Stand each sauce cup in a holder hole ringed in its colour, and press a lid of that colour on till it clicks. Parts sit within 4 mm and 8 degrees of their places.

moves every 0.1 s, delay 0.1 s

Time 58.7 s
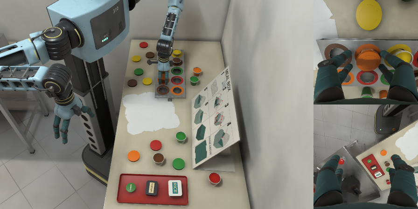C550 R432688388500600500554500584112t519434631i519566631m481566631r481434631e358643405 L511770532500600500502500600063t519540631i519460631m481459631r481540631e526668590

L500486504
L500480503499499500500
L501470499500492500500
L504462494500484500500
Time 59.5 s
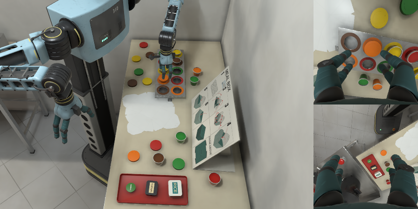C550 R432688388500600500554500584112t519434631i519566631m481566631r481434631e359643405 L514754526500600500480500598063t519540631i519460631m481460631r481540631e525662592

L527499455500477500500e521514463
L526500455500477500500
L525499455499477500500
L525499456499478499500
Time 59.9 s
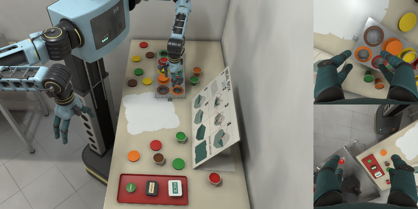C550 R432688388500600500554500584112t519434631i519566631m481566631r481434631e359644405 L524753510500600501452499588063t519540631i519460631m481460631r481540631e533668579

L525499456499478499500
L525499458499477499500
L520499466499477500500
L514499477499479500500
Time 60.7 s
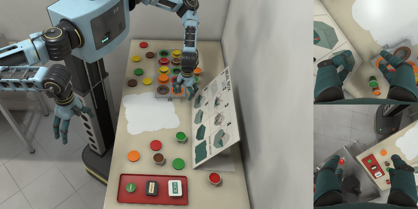C550 R432688388500600500554500584112t519434631i519566631m481566631r481434631e358644405 L538753487500600500417500555063t519540631i519460631m481460631r481540631e538675560

hold
hold
B504495496
B512487489
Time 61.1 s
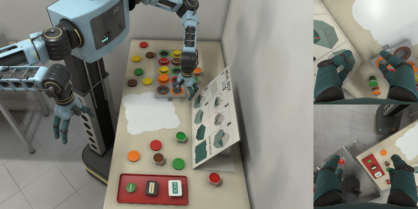C550 R432688388500600500554500584112t519434631i519566631m481566631r481434631e358644405 L538753487500600500416500555063t519540631i519460631m481460631r481540631e538675560

B521477481
B528469475
B534462469
B538457465
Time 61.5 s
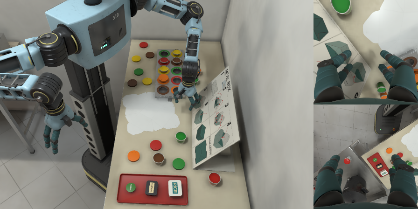C550 R427687374500600499559501581112t519434631i519566631m481566631r481434631e355644397 L538753466500600500420500560063t519540631i519460631m481460631r481540631e542675542

B541453462
L499499501 B542452461
B541453462
B538456464
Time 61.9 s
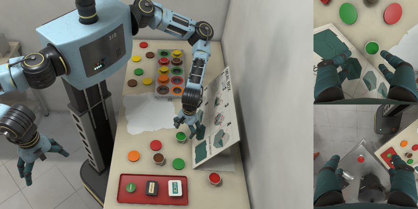C550 R415688347500600500568500573112t519434631i519566631m481566631r481434631e346644379 L536753426500600501428500569063t519540631i519460631m481460631r481540631e549675503

B534461468
B529467473
B522475479
B514484486
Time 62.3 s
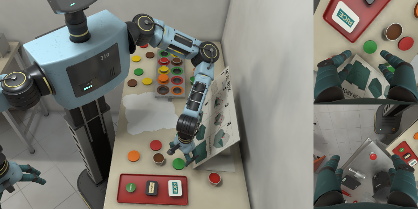C550 R402688327500600500575500567112t519434631i519566631m481566631r481434631e337644365 L531753394500600501434500575063t519540631i519460631m481460631r481540631e551675468

B506493494
hold
hold
hold
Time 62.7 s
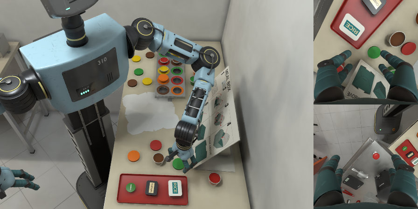C550 R400688325500600500576500565112t519434631i519566631m481566631r481434631e334644362 L530753390500600500436500577063t519540631i519460631m481460631r481540631e550675460

hold
hold
hold
hold
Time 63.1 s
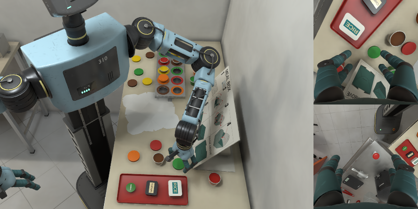C550 R400688324500600500576500565112t519434631i519566631m481566631r481434631e334644362 L530753389500600501436500577063t519540631i519460631m481460631r481540631e550675459

hold
hold
hold
hold
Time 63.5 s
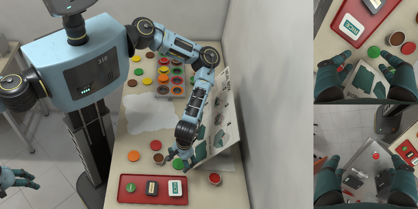C550 R400688325500600500576500565112t519434631i519566631m481566631r481434631e334644362 L530753390500600500436500577063t519540631i519460631m481460631r481540631e550675459

L505501498501496500500t500498500i500502500m500502500r500498500
L511502497502492499500t500496500i500506500m500505500r500495500
L515502496502489499500t500498500i500501500m500502500r500498500
L518503496503488499500
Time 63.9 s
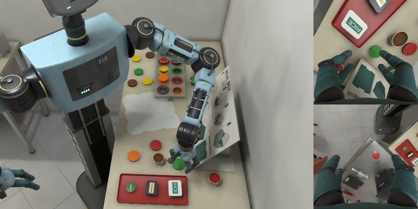C550 R400688324500600500576500565112t519434631i519566631m481566631r481434631e334644362 L532753388501600502431499572059t519538631i519463631m481462631r481538631e550675458

L527505492503485498500
L538508488503481497500i500499500
L545509485503478497500
L548511484503477497500
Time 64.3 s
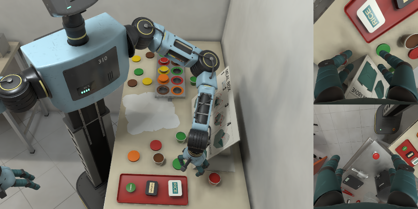C550 R400688324500600500576500565112t519434631i519566631m481566631r481434631e334644362 L543756385502600507418498557059t519538631i519462631m481462631r481538631e549676455

L548512484502477497500
L546514486501477497500
L538513489500477496500
L529513492499479496500
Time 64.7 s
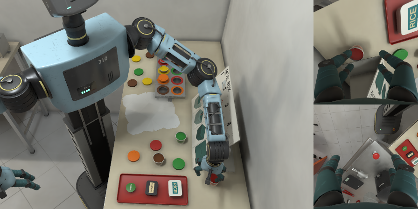C550 R400688324500600500576500565112t519434631i519566631m481566631r481434631e334644362 L560760379502599511405498531059t519538631i519462631m481462631r481538631e546678445

L517510495499485497500
L509508498
hold
hold
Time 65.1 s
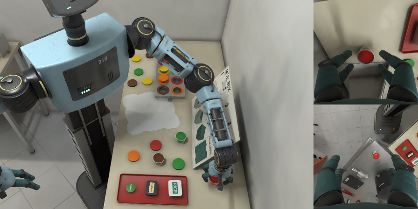C550 R400688324500600500576500565112t519434631i519566631m481566631r481434631e334644362 L566764377502599511401501514059t519538631i519462631m481462631r481538631e543680439

hold
L501504505
L501509508
L501513508499500500500
L500515505
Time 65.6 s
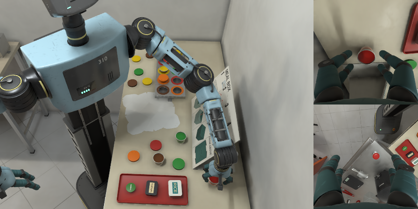C550 R400688324500600500576500565112t519434631i519566631m481566631r481434631e334644362 L567766378503599510401501514059t519538631i519462631m481462631r481538631e542680440

L500516503
L500515501
L499510501
hold
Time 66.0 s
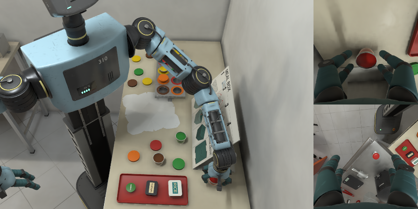C550 R400688324500600500576500565112t519434631i519566631m481566631r481434631e334644362 L567771379503599510401501514059t519538631i519462631m481462631r481538631e540683438

hold
hold
hold
Lt500495500i500505500m500505500r500495500
hold
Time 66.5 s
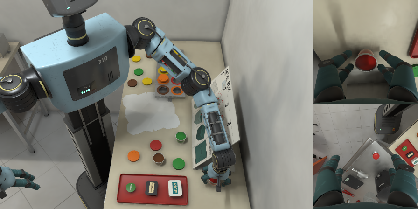C550 R400688324500600500576500565112t519434631i519566631m481566631r481434631e334644362 L567773379503599510401502514059t519538631i519462631m481462631r481538631e540683438

Lt500495500i500505500r500495500
Lt500495500i500505500m500505500r500495500
Lt500495500i500505500m500505500r500495500
Lt500495500i500505500m500505500r500495500
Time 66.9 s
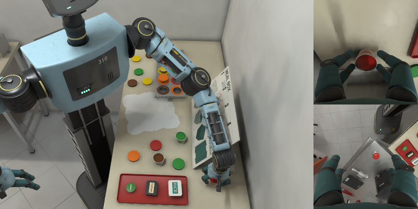C550 R400688324500600500576500565112t519434631i519566631m481566631r481434631e334644362 L567773379503599510401502514049t519532631i519467631m481467631r481533631e540683438

Lt500495500i500505500m500506500r500495500
Lt500495500i500505500m500506500r500495500
Lt500495500i500505500m500501500r500499500
Lt500495500i500505500
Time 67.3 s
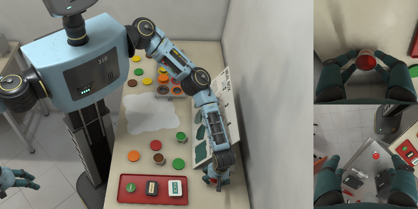C550 R400688324500600500576500565112t519434631i519566631m481566631r481434631e334644362 L567773379503599510401502514037t519526631i519472631m481472632r481529631e540683438

Lt500495500i500505499
Lt500501500i500505500
Lt500499500i500503499m500505499r500496499
Lt500496499i500508498m500510498r500491498
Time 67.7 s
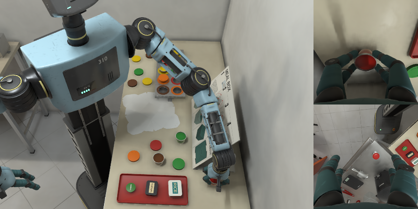C550 R400688324500600500576500565112t519434631i519566631m481566631r481434631e334644362 L567773379503599510401502514030t519522631i519476631m481471632r481529631e540683438

Lt500493498m500510498r500490498
Lt500495498i500506498m500508498r500492498
Lt500497499i500504499m500506499r500494499
hold
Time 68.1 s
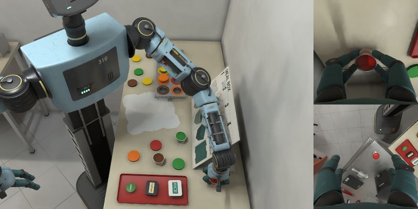C550 R400688324500600500576500565112t519434631i519566631m481566631r481434631e334644362 L567773379503599510401502514026t519521630i519478631m481473631r481527631e540683438

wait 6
L500497502
L500493502e504494501
L500484501e508491504
L499473500e512487508
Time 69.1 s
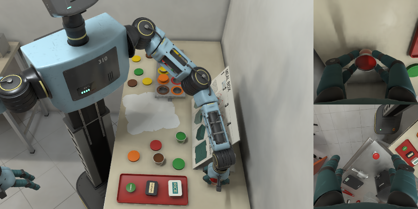C550 R400688324500600500576500565112t519434631i519566631m481566631r481434631e334644362 L567772380503599510401502514027t519521630i519478631m481473631r481527631e541683438

L491467499
L477468498
L461475499t500497499i500505499m500508498r500493498
L449482502498500501500t500496499i500506499m500509498r500492498
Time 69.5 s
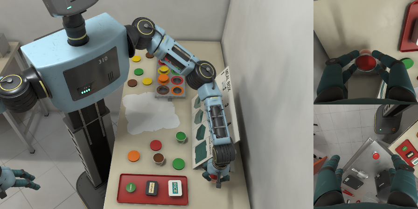C550 R400688324500600500576500565112t519434631i519566631m481566631r481434631e334644362 L564762379503600509401502514027t519521630i519478631m481473631r481527631e545678443

L442487510497500501500r500491498
L441491521496500502500i500506498
L446494534496500502500e508499534
L456498546496500502500
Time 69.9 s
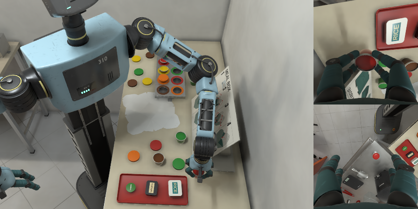C550 R400688324500600500576500565112t519434631i519566631m481566631r481434631e334644362 L544756381503600506401502515026t519521630i519478631m481473631r481527631e547678451

L467499554497500502500
L477501557497500503500
L486500550
L492500537499500502500
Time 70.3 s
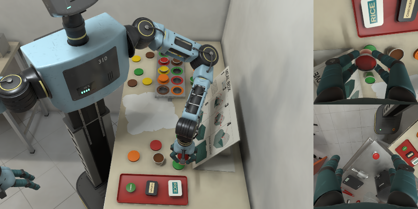C550 R400688324500600500576500565112t519434631i519566631m481566631r481434631e334644362 L531755398502600501401502515026t519521630i519479630m481473631r481527631e550676467

L497500522
hold
hold
L499500501
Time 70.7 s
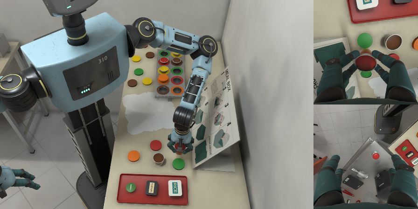C550 R400688325500600500576500565112t519434631i519566631m481566631r481434631e334644362 L529755408500600500401500515026t519521630i519479630m481473631r481527631e550674476

hold
hold
hold
B499500501
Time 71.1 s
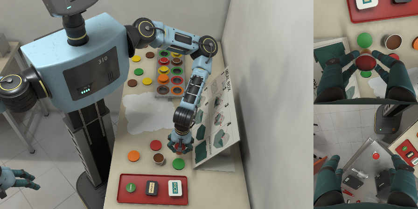C550 R400688324500600500576500565112t519434631i519566631m481566631r481434631e334644362 L529756408500600500401500515026t519521630i519479630m481473631r481527631e550674476

B491502509
B476505522
B462508535
B455509542
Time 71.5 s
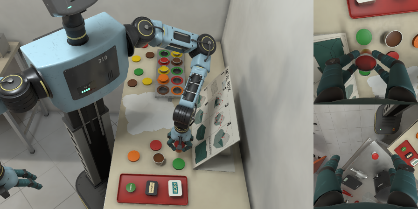C550 R402689326500600501574500568112t519434631i519566631m481566631r481434631e334644363 L528756413500600501401500512026t519521630i519479630m481473631r481527631e546674484

Lt499498500i500503500m500507499r500494499 B456508540
B466506530
L502501495500500500500 B483504516
Lm500507498
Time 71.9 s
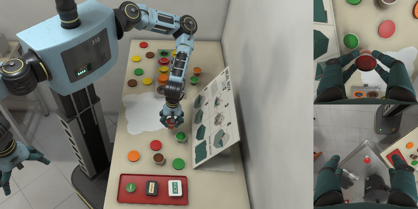C550 R404687344500600499566501575112t519434631i519566631m481566631r481434631e334644368 L519755444500600499400500500027t519521631i519478631m481473631r481527631e531674513

hold
L503501496
hold
hold
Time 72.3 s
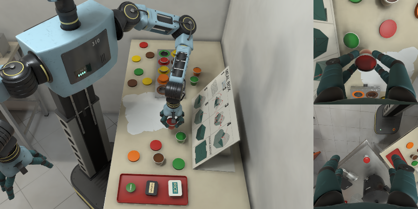C550 R407689340499600500565500576112t519434631i519566631m481566631r481434631e335644368 L521756442500600500400500499027t518521631i519478631m481473631r481527631e530674514

hold
hold
hold
hold
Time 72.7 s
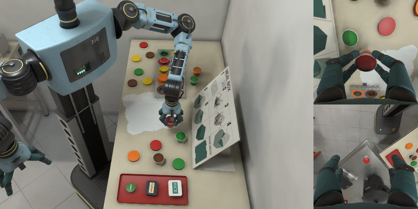C550 R405688342500600499565500576112t519434631i519566631m481566631r481434631e335644368 L519755444500600499400500499027t518521631i519478631m481473631r481527631e530674514

hold
hold
L500499515
L502499527
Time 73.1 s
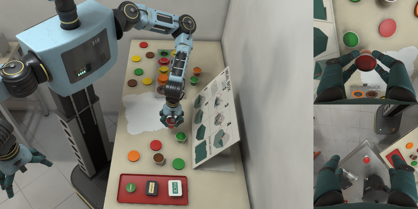C550 R406688341500600500565500576112t519434631i519566631m481566631r481434631e335644368 L520756443500600500400500499027t518521631i519478631m481473631r481527631e530674514

L505501543
L507502554
L508502561500501500500
L508502563t500497499i500504499r500493499
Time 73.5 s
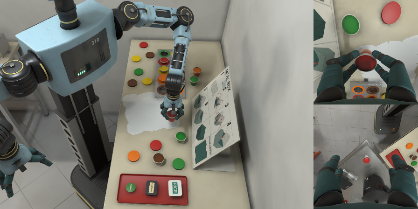C550 R406688341500600500565500576112t519434631i519566631m481566631r481434631e335644368 L521756456500600499400500499027t518521631i519478631m481473631r481527631e528668525

L507503563t500496498i500505498m500508498r500492498
L507503563i500506498m500509498r500491498
L507503563t500496499
L507503563501500500500t500498500i500503499m500507499r500494499
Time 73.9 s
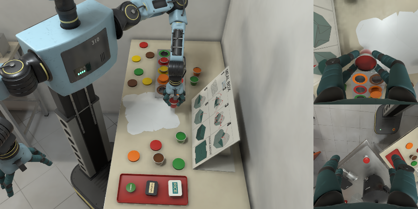C550 R406688342500600500565500576112t519434631i519566631m481566631r481434631e335644368 L524757479500600499400500500026t518521630i519478631m481473631r481527631e520656540

L507503562m500506499
L508503562501501500500
L508503562
L507504563e483478510
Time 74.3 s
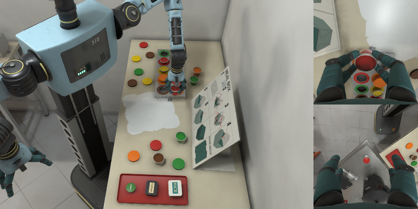C550 R406688342500600500565500576112t519434631i519566631m481566631r481434631e335644368 L527758501500600499400500501027t519521631i519478631m481473631r481527631e513643547

L507504562
L507506559
L506509547
L504513532
